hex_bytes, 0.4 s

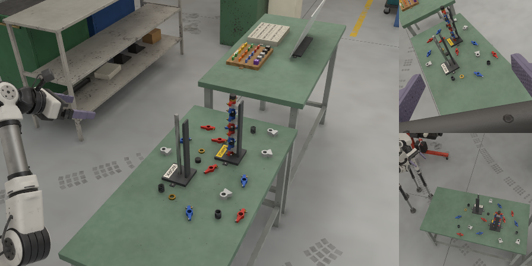R -354 655 1062, 64 50 58, 67 0 -74, 110. Base. Camera 1354, -1 58 82, 100 2 0

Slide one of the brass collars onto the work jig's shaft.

80080080080080080000084DBFD6A6
